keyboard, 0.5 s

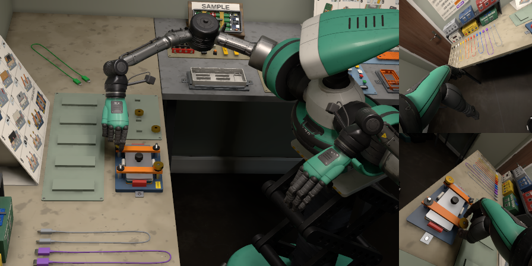R -122 1188 1589, -1 100 1, 14 1 -99, 18, tips 15 24 124, 16 70 125, 6 43 75, -10 40 66, -21 39 60. L 353 989 1181, -1 100 1, 88 0 47, 96, tips 15 12 123, 21 -106 124, 4 -106 125, -13 -107 122, -28 -104 102. Base. Camera 1247, 6 58 81, 100 -10 0

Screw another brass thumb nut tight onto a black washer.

R> r1 e1 x18 thumb 2 15 -6 index 2 -15 -5 middle 0 0 -3 ring 0 0 -3 little 0 0 -2
